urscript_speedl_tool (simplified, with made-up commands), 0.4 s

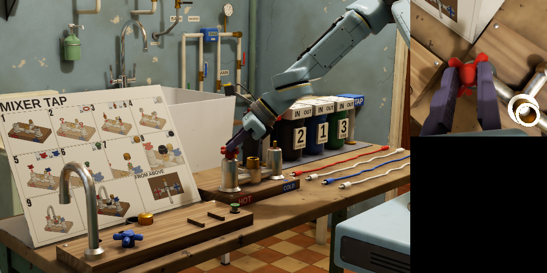R 62 287 1305, -71 71 3, 2 -1 100, 21. Base. Camera 399, 0 20 98, 100 0 0

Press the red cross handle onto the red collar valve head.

speedl(in_tool([0.020, -0.001, -0.032, 0.03, 0.05, 0.04]), a=5)
rq_move(255)
set_base([0.000, 0.000, 0.000])
